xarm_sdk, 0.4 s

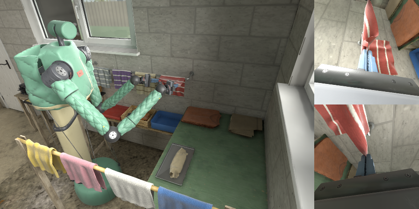R 901 100 1225, 63 74 -21, 14 16 98, 2. L 734 218 1223, 96 23 -16, -17 0 -99, 2. Base. Camera 828 -1395 1974, -6 85 -53, 100 4 -6
right.set_servo_cartesian([900.9, 100.3, 1225.0, 102.1, 0.1, 139.6])
right.set_gripper_position(15)
left.set_servo_cartesian([733.7, 217.6, 1223.5, -99.5, 2.1, -77.1])
left.set_gripper_position(19)
base.move(0.0, 0.0, 0.0)

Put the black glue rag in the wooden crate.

right.set_servo_cartesian([899.8, 100.2, 1176.4, 102.2, -0.1, 138.2])
right.set_gripper_position(23)
left.set_servo_cartesian([732.9, 217.1, 1185.4, -100.0, 4.2, -76.7])
left.set_gripper_position(29)
base.move(0.0, 0.1, 0.0)
